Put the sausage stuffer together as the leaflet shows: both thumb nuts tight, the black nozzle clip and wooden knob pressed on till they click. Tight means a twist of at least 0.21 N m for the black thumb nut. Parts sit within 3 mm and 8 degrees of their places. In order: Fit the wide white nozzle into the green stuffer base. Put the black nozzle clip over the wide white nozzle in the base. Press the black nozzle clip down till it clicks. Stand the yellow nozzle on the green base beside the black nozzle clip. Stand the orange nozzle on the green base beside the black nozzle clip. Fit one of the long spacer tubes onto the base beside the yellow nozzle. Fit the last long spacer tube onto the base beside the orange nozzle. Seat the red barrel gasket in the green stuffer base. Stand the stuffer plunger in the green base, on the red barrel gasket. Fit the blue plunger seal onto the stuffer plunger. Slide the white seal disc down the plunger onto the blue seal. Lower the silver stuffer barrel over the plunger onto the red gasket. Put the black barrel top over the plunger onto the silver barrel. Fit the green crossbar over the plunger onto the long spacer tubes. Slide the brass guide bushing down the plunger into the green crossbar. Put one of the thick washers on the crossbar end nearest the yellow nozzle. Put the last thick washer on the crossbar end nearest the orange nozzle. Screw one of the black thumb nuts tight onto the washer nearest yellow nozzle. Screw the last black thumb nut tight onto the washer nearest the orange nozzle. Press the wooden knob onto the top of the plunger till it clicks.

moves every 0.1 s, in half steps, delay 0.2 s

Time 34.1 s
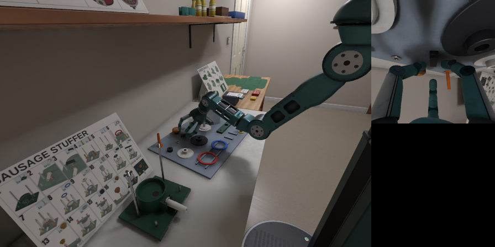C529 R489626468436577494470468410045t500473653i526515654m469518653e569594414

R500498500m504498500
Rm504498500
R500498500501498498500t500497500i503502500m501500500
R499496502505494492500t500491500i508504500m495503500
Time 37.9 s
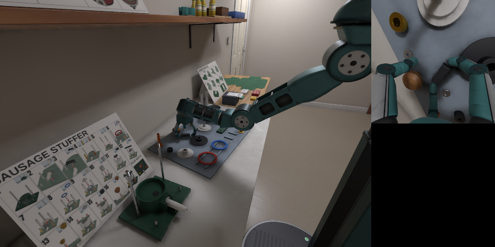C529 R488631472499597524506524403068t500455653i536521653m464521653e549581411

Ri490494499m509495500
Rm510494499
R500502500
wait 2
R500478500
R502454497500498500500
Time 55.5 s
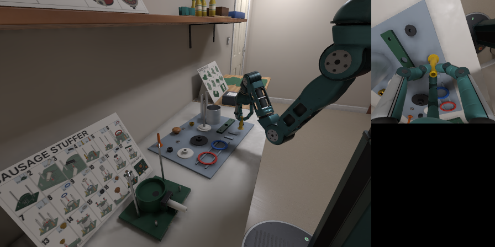C529 R564611469500600501505501400010t500487652i512507651m488507652e588602413

R420482417506486501500
R417482422508484505500
R416482424510482506500
R416484424507482507500
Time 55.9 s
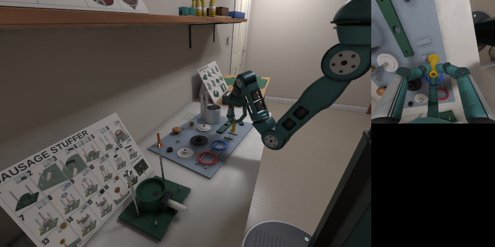C529 R548606452498600506516506401010t500487652i512507651m488507652e581603405

R417484422506484506500
R418486420504484505500
R422488418504484505500
R423488416504484505500
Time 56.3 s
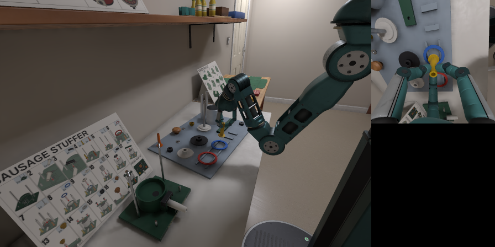C529 R531603436493599511527512405010t500487652i512507651m488507652e574602397

R426488415501486506500
R426488411500486504500
R429490410497486501500
R433492408497484501500
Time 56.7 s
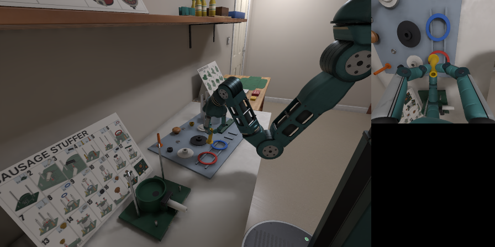C529 R515601418489599512537515408010t500487652i512507651m488507652e566599389

R435494407496486500500
R437496404496486500500
R440496403494488499500
R441496402494488499500
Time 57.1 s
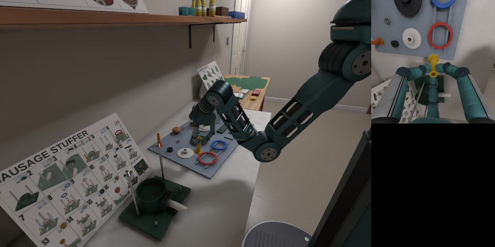C529 R501599398489599509546513412010t500487652i512507651m488507652e558595380

R445498399493490496500
R449500397493490493500
R452502396492492490500
R454502396493492489500
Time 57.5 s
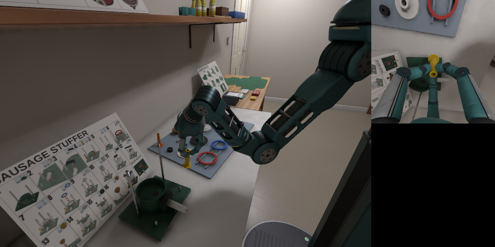C529 R490599377492600504553507416010t500487652i512507651m488507652e551588370

R452502396495492490500
R447504400497490493500
R439506405497490498500
R434510409497488501500
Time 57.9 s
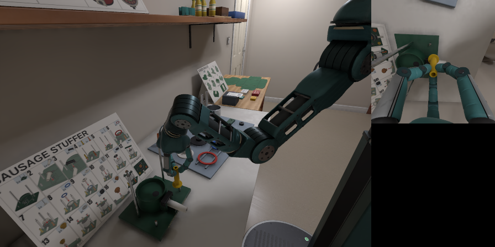C529 R479600356500600501558501419010t500487652i512507651m488507652e543576360

R438518421499488502500
R450530433499488502500
R471534460
R488534485498496503500
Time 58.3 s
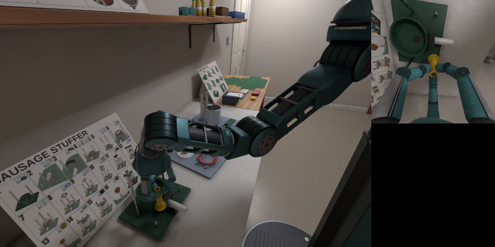C529 R468604339501600501565500424010t500487652i512507651m488507652e537562351

R496526500
R498516503
R499506502
hold
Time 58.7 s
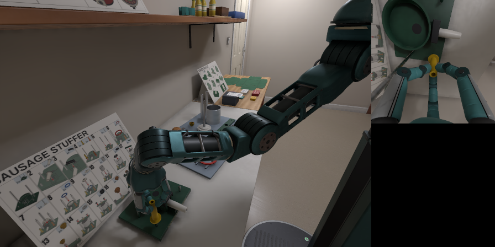C529 R466609337500600500566500425010t500487652i512507651m488507652e537562351

R500500500
hold
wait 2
R501506503502500501500
R501514503m518490489
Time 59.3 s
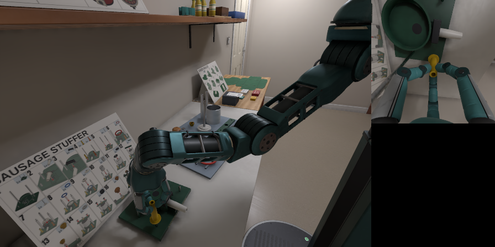C529 R466610337500600500566500425010t500487652i512507651m488507652e537562351

R502516501501500503500
R502514501
R502512501
R500510500
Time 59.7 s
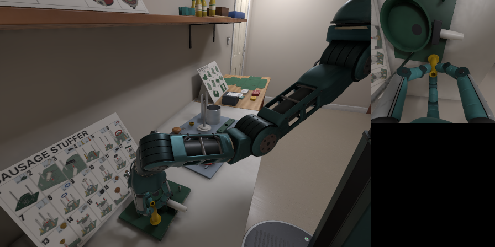C529 R466612337498600500566501425010t500487652i512507651m488507652e538564351

hold
hold
hold
R501508503
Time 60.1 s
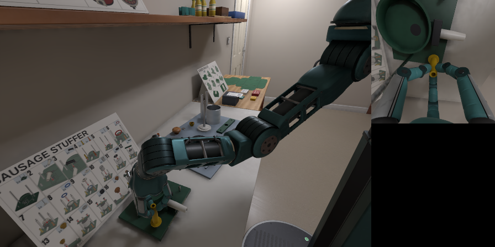C529 R466614337498600500566501425010t500487652i512507651m488507652e538564351

R501518503
R502522501
R500516500i482488489
R500512500i482488489
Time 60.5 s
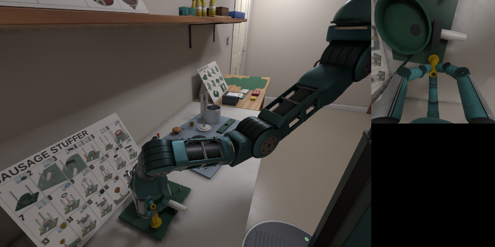C529 R466616337498600500566501425010t500487652i512507651m488507652e538565351

R500508500i482488489
Ri482488488
Ri482488488
Ri482488488
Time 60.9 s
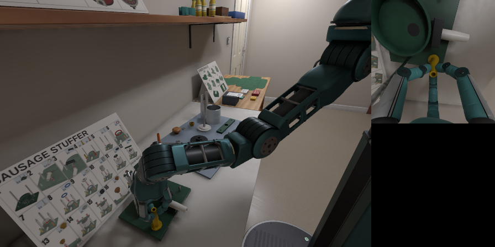C529 R466618337498600500566501425010t500487652i512507652m488507652e539565351

Ri482488488
Rt500511494i487491491m514492492
Rt500504499i495497498m505497498
Rt500499500i501500500m499500500
Rt500499500
Rt500498499i501501499m499501499
Rt500498499i502501499m498501499
Rt500494500i505503500m495503500
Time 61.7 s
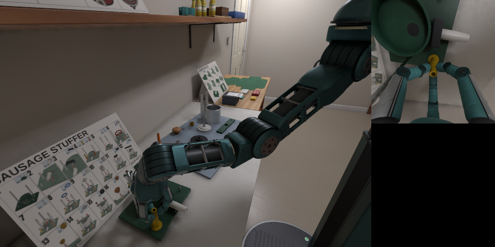C529 R466618337498600500566501425015t500485652i514508652m486508652e539565351

Rt500493501i506504501m494504501
hold
hold
R500496500
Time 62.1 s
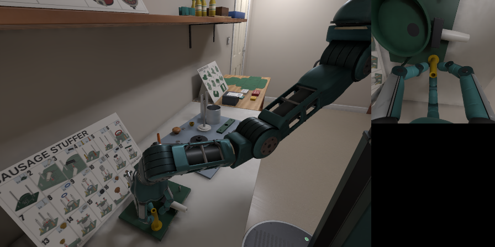C529 R466618337498600500566501425027t500478652i519511652m481511652e539565351

R500476500
R504454505
R523450524502500501500
R547462549503500502500
